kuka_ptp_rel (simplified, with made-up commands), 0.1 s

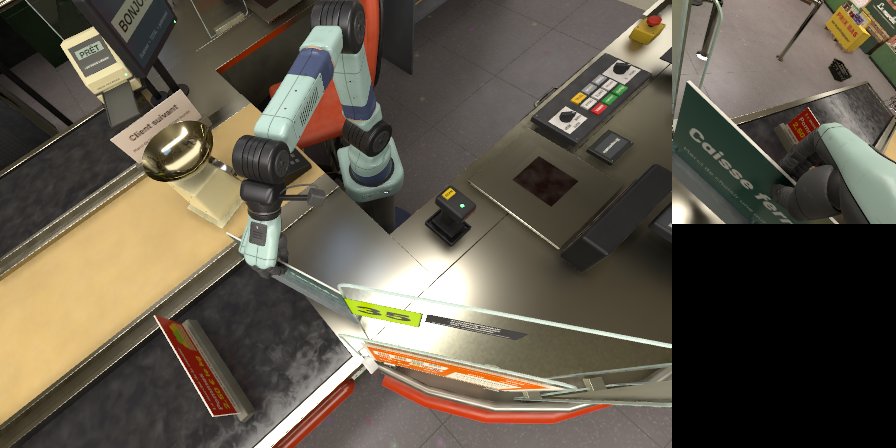R joints 57 6 27 79 -3 59 0, 475 -264 295, -2 1 -100, 87 -50 -2, 0, tips 15 40 124, 21 55 126, 4 52 125, -13 50 121, -28 49 109. Camera 754 -91 949, -46 -6 -89, 18 97 -16

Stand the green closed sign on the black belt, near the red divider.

PTP_REL {A1 -1.15, A2 1.87, A3 -1.13, A4 -0.32, A5 -3.49, A6 -1.05, A7 4.59}
